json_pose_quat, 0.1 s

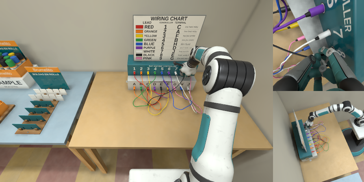R 757 -161 972, 35 -1 -94, 25 -96 10, 16, tips 0 25 104, 13 -5 148, 8 9 147, 5 -10 125, 24 10 79. Base. Head 0 45. Camera 23 186 1557, 71 0 -71, 0 -100 0
{"arm": {"position": [0.757, -0.161, 0.972], "rotation": [0.030, 0.975, 0.132, 0.176], "gripper": 0.016, "thumb": [0.000, 0.025, 0.104], "index": [0.013, -0.005, 0.148], "middle": [0.008, 0.009, 0.147], "ring": [0.005, -0.010, 0.125], "little": [0.024, 0.010, 0.079]}, "base": [0.000, 0.000, 0.000], "head": [0.001, 0.785]}

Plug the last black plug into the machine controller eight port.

{"arm": {"position": [0.755, -0.161, 0.973], "gripper": 0.025, "thumb": [0.000, 0.028, 0.099], "index": [0.007, -0.001, 0.145], "middle": [0.012, 0.004, 0.146], "ring": [0.012, -0.017, 0.113], "little": [0.021, 0.007, 0.092]}}
